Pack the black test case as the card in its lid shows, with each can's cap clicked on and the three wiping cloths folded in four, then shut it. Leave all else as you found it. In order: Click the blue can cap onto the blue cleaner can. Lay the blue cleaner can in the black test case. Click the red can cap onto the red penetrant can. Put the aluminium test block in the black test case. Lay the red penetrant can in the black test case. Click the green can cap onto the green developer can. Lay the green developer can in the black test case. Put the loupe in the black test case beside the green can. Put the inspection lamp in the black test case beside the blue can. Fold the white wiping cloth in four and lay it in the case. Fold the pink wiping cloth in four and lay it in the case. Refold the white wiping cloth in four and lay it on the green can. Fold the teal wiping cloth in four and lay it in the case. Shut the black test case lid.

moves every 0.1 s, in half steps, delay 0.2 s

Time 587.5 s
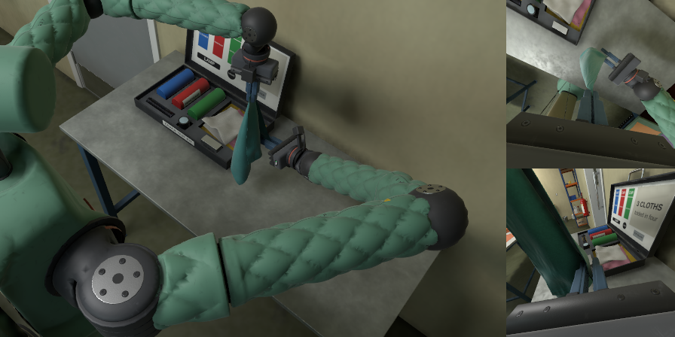C552 R517775491434527570573500568009e586678360 L507723479496600492591500459002e393682530

R497496500500502500497
hold
hold
R496498498500500500506
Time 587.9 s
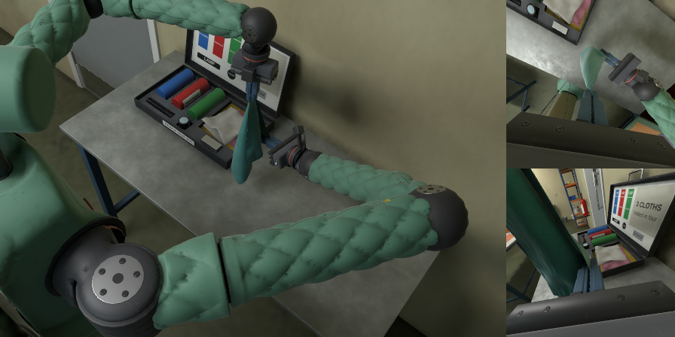C552 R518774491435527571573500568002e586678360 L507723479496600492591500459002e393682530

hold
hold
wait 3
R497496497e497512511 L496496498500502500500
R500496494499502499500e500516503 L496496498500506500500
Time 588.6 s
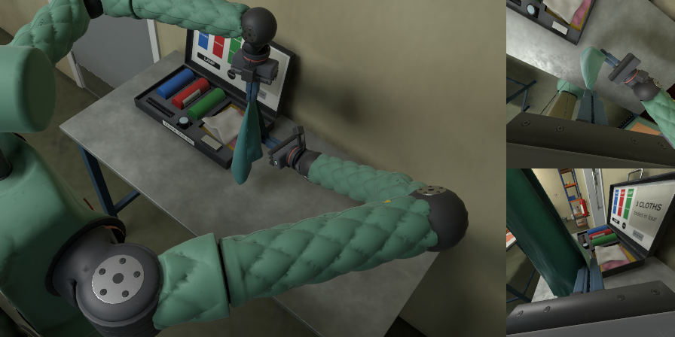C552 R517775491435527571573500568002e586678360 L507723479496600492591500459002e393682530

R505494490497504497500e504512493 L496498498500512500500
R505490487496506496500e503504489 L496498498500518500500
R508490482492510494500e503494486 L496498498500524500500
R512488481492510494500e503490486 L494498497500528500500
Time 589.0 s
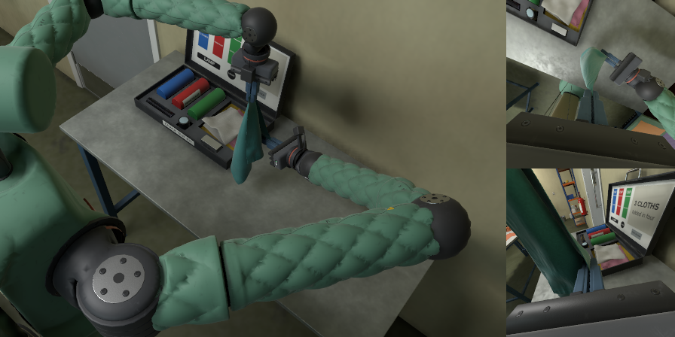C552 R519774489437530572575500566002e588680355 L507723479495600493587500451002e393683530

R512488478492512494500e503484486 L493498498500532497500
R512488478489512494500e503484486 L494498500500534497500
R512486478487512493500e503486483 L493498501500536500500
R515490475489512491500e503488480 L494500500500536500500
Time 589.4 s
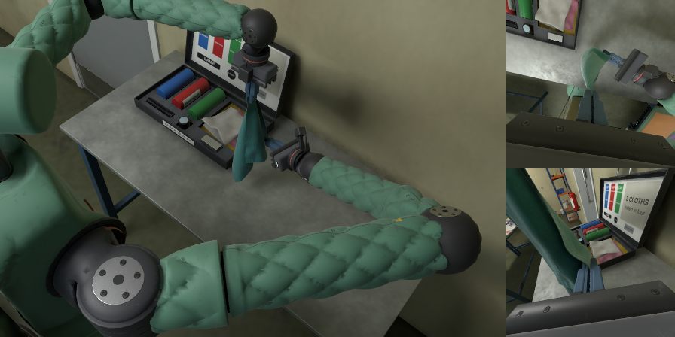C552 R522772485445537574581501559002e589677347 L507723479495600494574499433002e393682529

R515490475490514493500e503488480 L494500500500536500500
R513486476490514493500e503486480 L496496498501536499500
R513486476489512494500e503488480 L496498498501536499500
R512490475489512494500 L493500498500534500500
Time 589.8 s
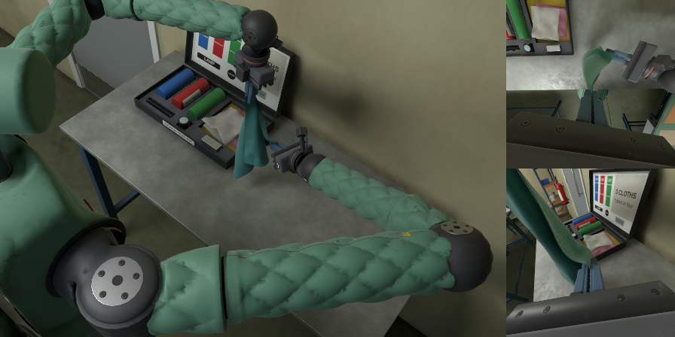C552 R526770480454546576586501551002e591676338 L506723479494600496553500415002e394683529

R512486475490512493500e500494486 L494498500500534500500
R511486473489512491500e502492482 L494500500501536499500
R509488469487512493500 L493502498500536500500
R507486469486510494500 L493504498500534500500
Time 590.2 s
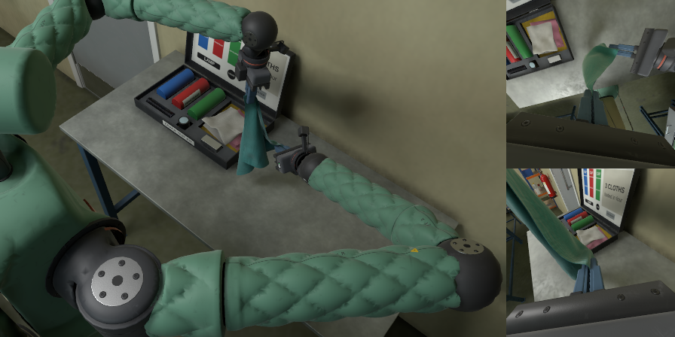C552 R529768474464554576590500543002e592677329 L506724479493600498530500405002e394683529

R502486465483508494500 L493506498500536500500
R498484463482506492500 L492508500499536499500
R496484460480506491500e494436514 L493510498499536499500
R496484460479506492500e494452508 L493512498501534499500
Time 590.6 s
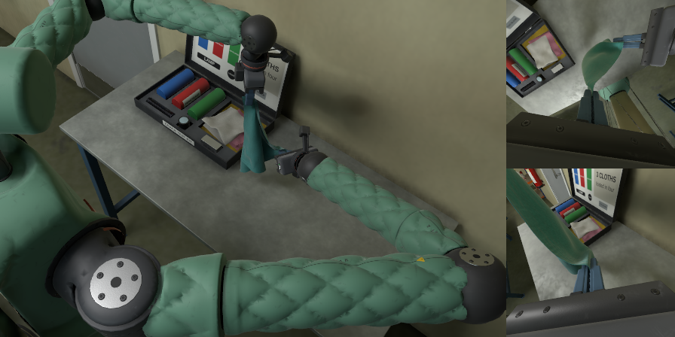C552 R531765467471564571593500537002e591670325 L505726478493600499504500400002e394684529

R496484457479504492500e496464501 L494512497501536499500
R496482455479504492500e497478494 L494512497500536500500
R497482456479504492500e499490490 L494510497500536500500
R496484457479504492500e500502489 L492512497500536500500
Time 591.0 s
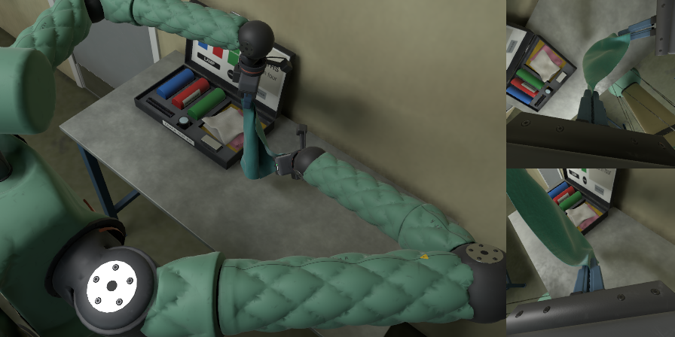C552 R532761458478575562594500534002e591663321 L504729478493600501478500402002e393686529

R497482459479504492500e500504492 L493512498500534500500
R494482459479504492500e499492499 L493512498500534500500
R496482457479504492500 L493512498500536500500
R494482459479504492500 L493512498500536500500
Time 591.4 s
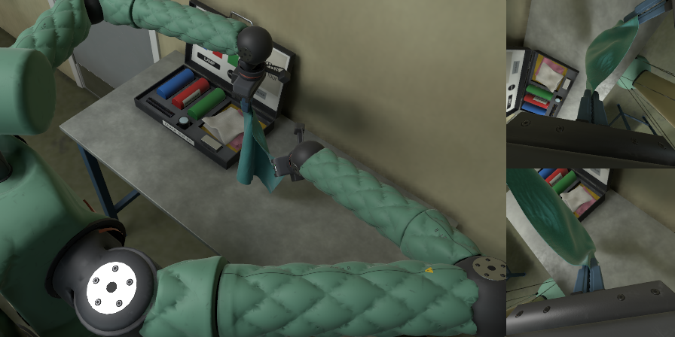C552 R531758449484585550595500531002e591662317 L504732478494600503454500411002e393687529

R490482457479504492500 L492512497500536500500
R484484457478506494500e500490511 L490516498499536499500e499506499
R474484458478506494500e502506514 L490520498500534497500
R466486461478504494500 L487522498501534499500
